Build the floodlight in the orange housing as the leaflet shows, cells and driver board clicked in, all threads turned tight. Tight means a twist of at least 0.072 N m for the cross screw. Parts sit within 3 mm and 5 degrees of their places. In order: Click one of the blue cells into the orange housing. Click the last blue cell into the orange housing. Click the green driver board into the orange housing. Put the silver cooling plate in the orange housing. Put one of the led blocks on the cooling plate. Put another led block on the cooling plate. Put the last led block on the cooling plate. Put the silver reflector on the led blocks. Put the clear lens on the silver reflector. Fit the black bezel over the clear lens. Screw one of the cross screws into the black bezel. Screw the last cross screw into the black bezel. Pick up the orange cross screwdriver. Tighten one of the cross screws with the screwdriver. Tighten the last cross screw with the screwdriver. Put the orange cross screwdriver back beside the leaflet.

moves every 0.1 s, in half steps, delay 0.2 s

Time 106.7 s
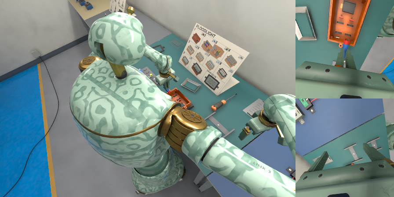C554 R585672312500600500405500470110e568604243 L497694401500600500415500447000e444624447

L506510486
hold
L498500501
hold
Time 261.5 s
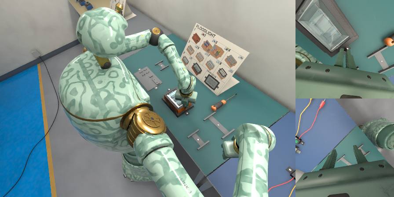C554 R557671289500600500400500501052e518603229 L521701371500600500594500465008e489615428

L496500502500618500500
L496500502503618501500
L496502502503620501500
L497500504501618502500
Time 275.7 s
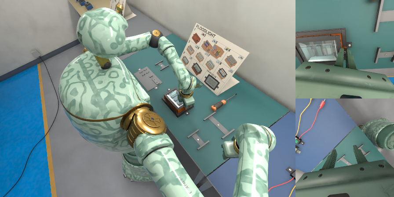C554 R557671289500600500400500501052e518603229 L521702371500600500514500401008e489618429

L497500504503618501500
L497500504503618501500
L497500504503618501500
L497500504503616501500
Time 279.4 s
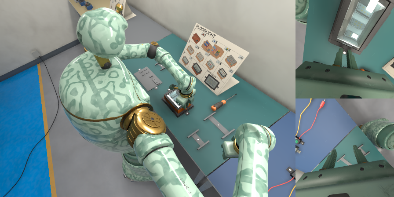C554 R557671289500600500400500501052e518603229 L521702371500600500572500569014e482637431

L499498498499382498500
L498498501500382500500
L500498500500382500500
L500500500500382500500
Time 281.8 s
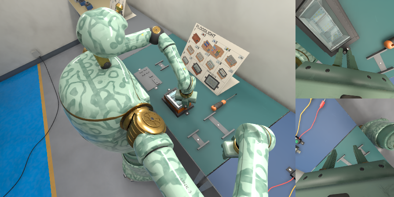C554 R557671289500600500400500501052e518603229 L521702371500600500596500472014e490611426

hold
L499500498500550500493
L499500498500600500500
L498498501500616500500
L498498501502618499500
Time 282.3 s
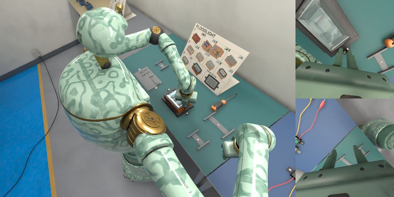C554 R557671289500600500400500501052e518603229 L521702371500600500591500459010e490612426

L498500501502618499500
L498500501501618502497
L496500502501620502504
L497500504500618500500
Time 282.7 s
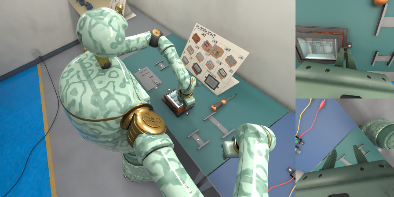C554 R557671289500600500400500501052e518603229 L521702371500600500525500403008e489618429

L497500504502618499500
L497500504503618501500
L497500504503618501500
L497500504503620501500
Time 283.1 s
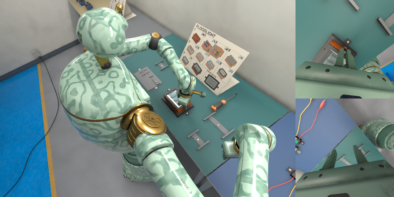C554 R557671289500600500400500501052e518603229 L521702370500600499449499414008e487623430

L497500504503618501500
L497500504502616499500
L497500504502618499500
L497500504503616501500
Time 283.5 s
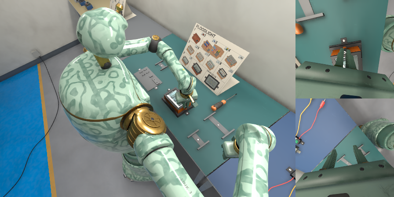C554 R557671289500600500400500501052e518603229 L521702370500600500400500497008e486628431

L497500504501618502500
L497500504501618502500
L497500504502618499500
L497500504502616499500
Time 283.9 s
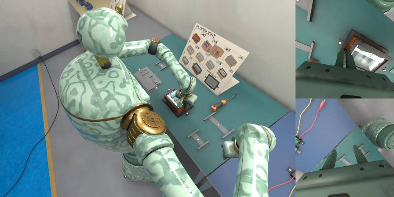C554 R557671289500600500400500501052e518603229 L521702370500600500436500577008e484632431

L497500504501616502500
L497500504501618502500
L497500504500618500500
L497500504500618500500
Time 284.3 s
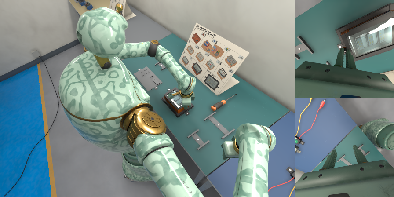C554 R557671289500600500400500501052e518603229 L521702371500600500519500598008e483635431

L497500504503618501500
L497500504503610501500
L496500502500568500500
L496500502500522500500
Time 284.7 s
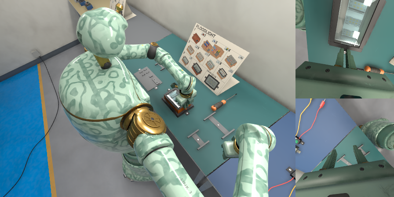C554 R557671289500600500400500501052e518603229 L521702371500600500589500546008e482639431

hold
hold
L498498501500500500500
hold
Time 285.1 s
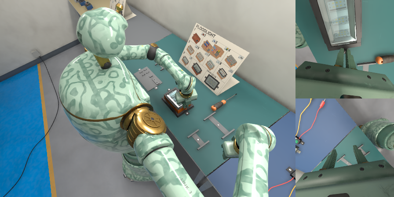C554 R557671289500600500400500501052e518603229 L521702371501600499599500517008e481640431

hold
hold
L498498501500500500500
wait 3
L498500501500500500512
hold
hold
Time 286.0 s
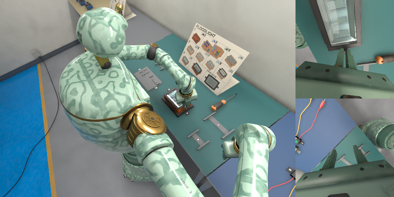C554 R557671289500600500400500501052e518603229 L521702371501600499599500516010e481640431

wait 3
R503506523500484500497 L496476505501494502500
R510514549500466500497 L490454515501484502500
R518520572500452500500 L472456537500458500500
R521524586500442500500 L455468560500432500500
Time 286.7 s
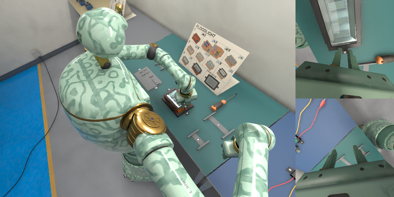C554 R557672291500600500400500497049e520604230 L521700371500600499598500518020e482638432

R520526596499436498500 L446476572500418500500
R521526598501436497500 L444480573500414500500
R522526595502436499500 L444482573501414502500
R523526594502434499500 L443482576499414503500
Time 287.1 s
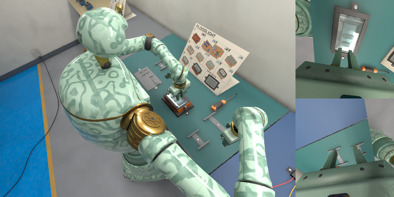C554 R562677309499600499410499456049e535618242 L513692383501600500581499559020e477630445

R523526597501434497500 L441482577498412501500
R523528597501436497500 L443484576501414502500
R523528597501436497500 L442484574501414502500
R524526596501436497500 L442482574500414500500
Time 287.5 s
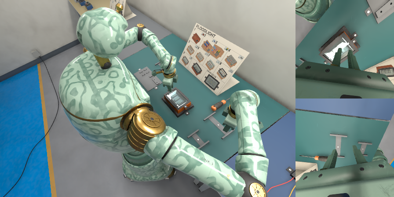C554 R566683327499600500437499422049e546631261 L502689397501600500537500593020e464623461

R524526596501434497500 L443482576498412501500
R522526595502434499500 L443484576499414503500
R523526594504436498500 L442482574501414502500
R523528594503436496500 L442482574501412502500
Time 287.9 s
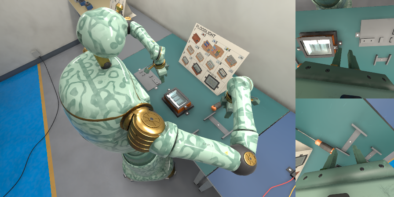C554 R572690352499600499489499401049e550639283 L488685415501600500464501593020e445616472

R523532590503440496500 L441482577500414500500
R520538580503448496500 L443482576500414500500
R514544551503466496500 L442482574499412503500
R508542519501486497500 L442484574499414503500
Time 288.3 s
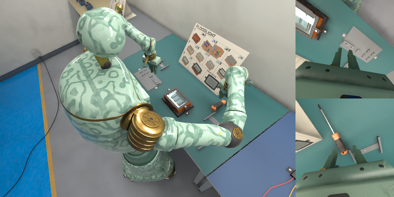C554 R576696372499600499536500407049e549644305 L476681431501600500415501553020e422611478

R505528502501496497500 L442482574500414500500
L442482574500414500500
L442482574501414502500
L442482574501414502500
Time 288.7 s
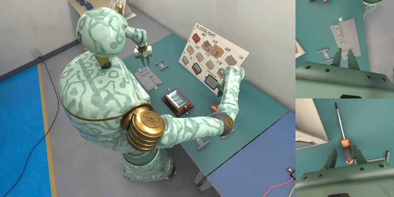C554 R578705379499600499551500414049e546647315 L464677448501600500401501489020e398610476

L444484573500416500500
L447484570500422500500
L456488558499436503500
L470490541499454503500
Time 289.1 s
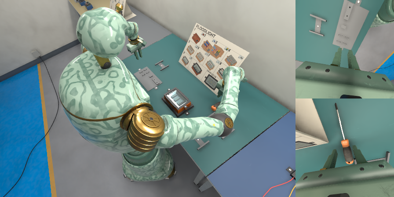C554 R578705379500600500551500414049e546647314 L451673464501600500427500432020e379610469

L485494522500474500500
L494498506
hold
hold
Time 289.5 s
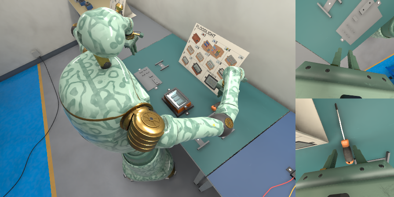C554 R578705379500600500551500414049e546647314 L445671473500600499456500410020e373610465

R497512495500498500500
R497524490
R498530492502498499500
R499532498
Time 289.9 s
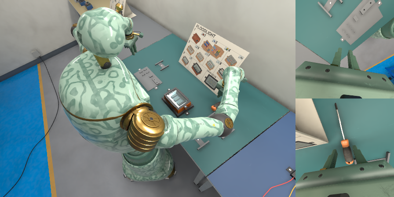C554 R578706379500600500551500414049e546647314 L444671473500600500457500410020e373610465

R500532500500500500500
R498530501
R499516498
hold
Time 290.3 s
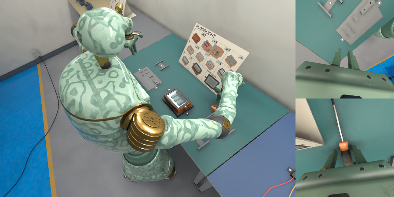C554 R578713378500600500552500415049e544650314 L444671473500600500457500410020e373610465

hold
R500500500
R500500500500500500460
R500498500500500500460
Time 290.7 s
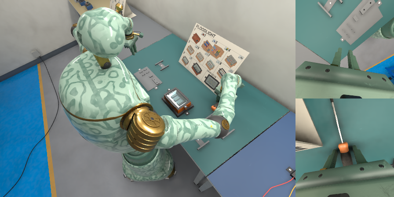C554 R578715378500600500552500414049e543651314 L444671473500600500457500410020e373610465

R500498500500500500465
hold
hold
hold
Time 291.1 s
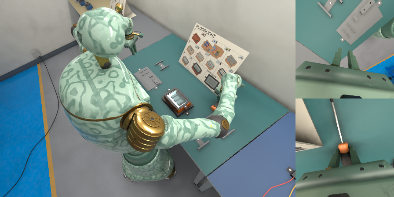C554 R578715378500600500552500414030e543651315 L444671473500600500457500410020e373610465

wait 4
R499498498
hold
hold
hold
R500472500 L519494481497504495538
R500442500 L542488459494510489500
R499416498 L562484442491514484500
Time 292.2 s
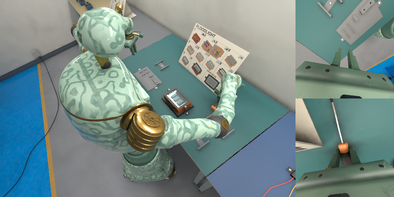C554 R578715378500600500552500414029e543651314 L445671473501600499456500410020e373610465

R493400499499502503500 L574480431487516480500
R477398503498516508500 L578478426486518478500
R455406508495534516500 L579478423486520478500
R425428513493556529500e520450507 L581478422485520476500
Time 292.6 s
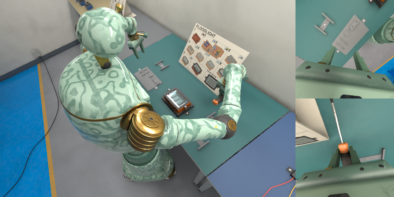C554 R577696378500600500550500413029e547645311 L459668460512599491447499415058e379610469

R402450521493574538500 L582476420483518477500
R393462525495580541500 L578476422482518480500e564488522
R392464526499582541500 L578476422482518480500e571484518
R394462530508582541500 L581476422482518480500
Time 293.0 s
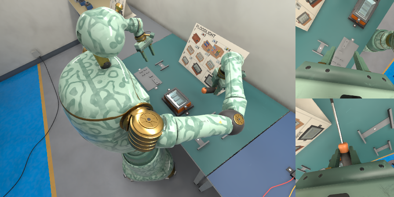C554 R560682382479598502506503400029e551636311 L477663442525594477435499424058e391608474

R394464532515582540500 L578476422481518481500
R397462533520582537500 L577474420480518479500
R406464532522576532500 L576474423481518481500
R424468527520562525500 L576474423479518482500
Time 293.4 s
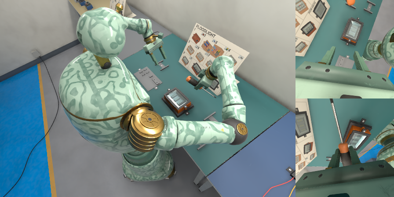C554 R537675389461588528445503416029e552638303 L494658426533586461425499434058e408606478

R445476520518546520500 L574476426480518484500
R471486509509524513500 L559480441483514486500
R489494501 L541486458487510489500
L520492478
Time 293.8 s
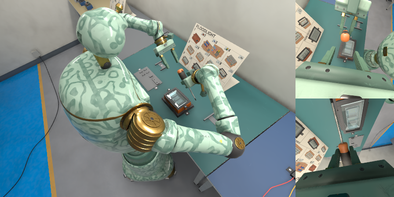C554 R523669394465576555416500446029e549645294 L510653409536575444416499445058e427608478

R498498501
hold
L500498500
L501500497
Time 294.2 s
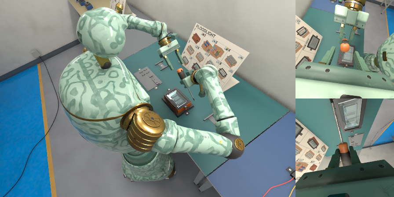C554 R522669394465576555415499447029e549646294 L514652405537571440415500447058e432610477

L507510487e514498497
L513522477e526502493
L519530472
L518534470
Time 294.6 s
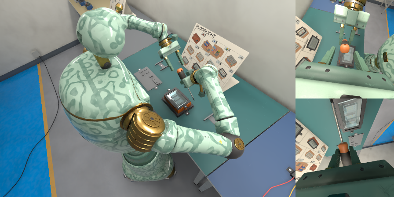C554 R522669394465576555415500447029e549646294 L515654404537571440415500447058e434610476

L515532474
L513526477
L506514486
hold
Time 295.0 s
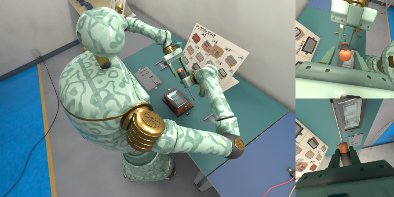C554 R523669394465576555415499447029e548646294 L519661397537571440415500448058e441613474

L500498500
hold
L500500500500500500460
L499500498500500500460
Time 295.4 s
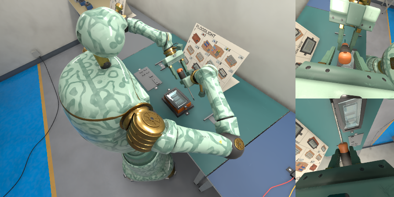C554 R522669394465576555415500447029e548646294 L519662396537571440415500447058e443614473

L499498498500500500460
L500498500500500500490
L500498500500500500490
L500498500500500500490
hold
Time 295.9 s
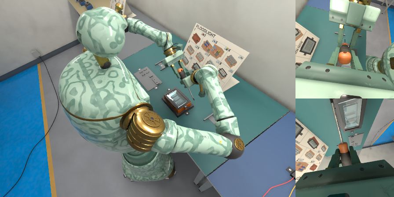C554 R523669394465576555415499447029e548646294 L519662396537571440415500447033e443614473

hold
hold
hold
R497500499499500498519
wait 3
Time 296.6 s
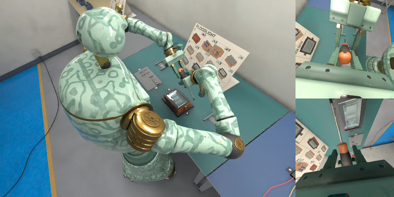C554 R522669394465576555415500447048e548646294 L520662396537571440415500447033e443614473

R505490493
R514472479
R523456458499500498500
R532452437495500496500
R539462420487500493500 L496498502503490501500
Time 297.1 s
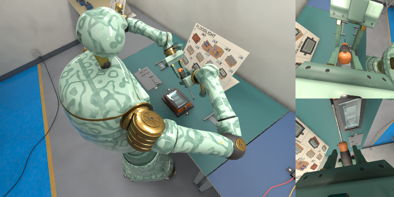C554 R524666392466576555415500447048e549644292 L520662396537571440415500447033e443614473

R544484408481500490500 L493496508506470508500
R544500404477500487500 L487492514510452515500
R542504405477500487500e492466438 L482490517515440519500
R540504406477498487500 L481488519515430524500
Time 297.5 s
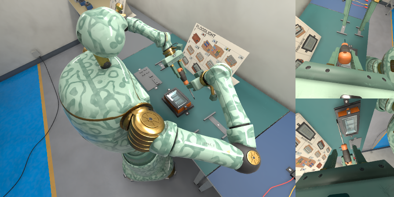C554 R531659378469580551415500448048e552633279 L519662397540572443418499442033e442612474

R543506402476498485500 L477486521512424527500
R547506398476500485500 L473484521511420528500
R547504398475500486500 L472484520507418530500
R547504398474500485500 L469484519502418533500
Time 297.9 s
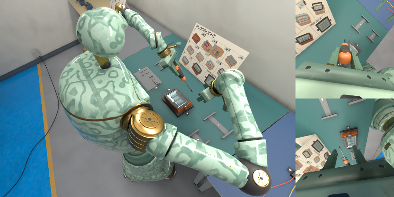C554 R542660355479591535415501447048e549626265 L515659402547585477462497408033e447599471

R547504398474500485500 L468484517496418531500
R545504398475500486500 L466484514492418532500
R545502401476500485500 L465484510487418530500
R542502409477500487500 L465484507483420527500
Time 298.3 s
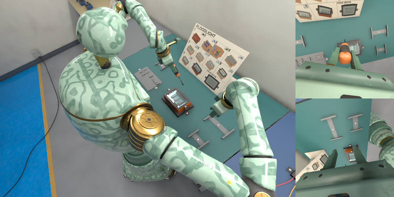C554 R552660333490598518415501448048e543618252 L509656406531595504523497403033e455582463

R532502428481500490500 L467486506479422525500
R522500452486500491500 L473498505482432521500
R510500476 L484520504488456516500
L492530502495480507500
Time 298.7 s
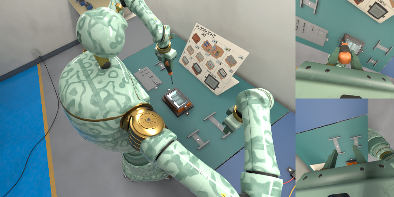C554 R561661314498600503415500448048e537614244 L501653408508600505575497434033e454573458

L497520499
hold
hold
hold
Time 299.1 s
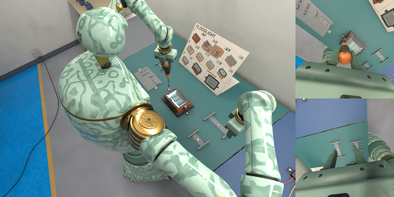C554 R562661311500600500415500448048e536614243 L499658409500600500587500451033e455574459

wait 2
L498502496
L497506495
L498508492
L498506492
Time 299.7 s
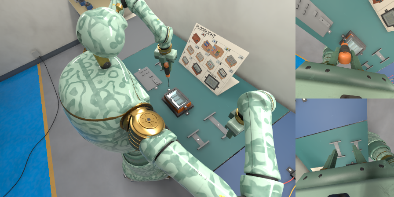C554 R562661311500600500415500448048e536614243 L499658409500600500587500451033e455575459

L496506493
L498508496
L500508500
L501508502
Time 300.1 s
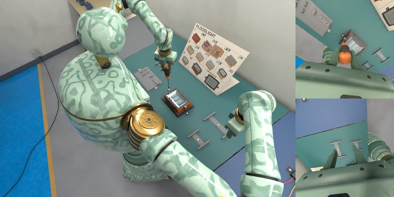C554 R562661311500600500415500448048e536614243 L499660407500600500587500451033e457575458

L501506502
L501504502
L498504501
L498504501
